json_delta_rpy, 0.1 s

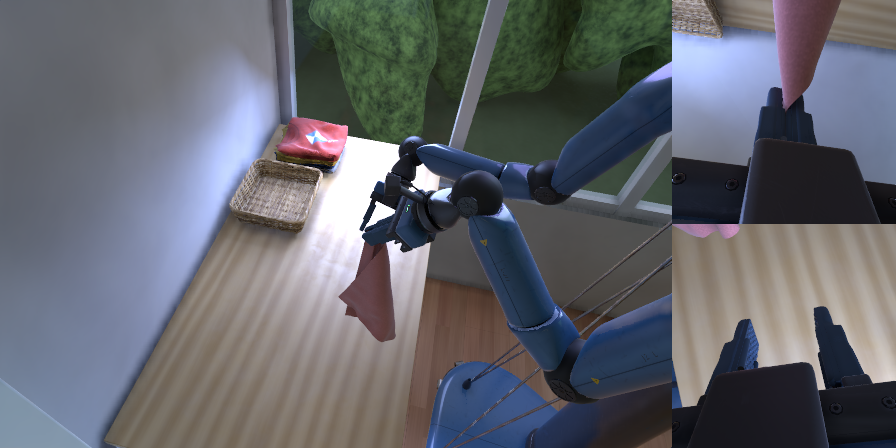R 550 -161 167, 21 69 -70, 97 -8 21, 50. L 518 46 400, 67 -6 -74, 6 100 -3, 5. Base. Camera 433 581 1036, 19 -63 -75, -95 -31 3

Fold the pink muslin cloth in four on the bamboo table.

{"left": {"grip": 0.00}}
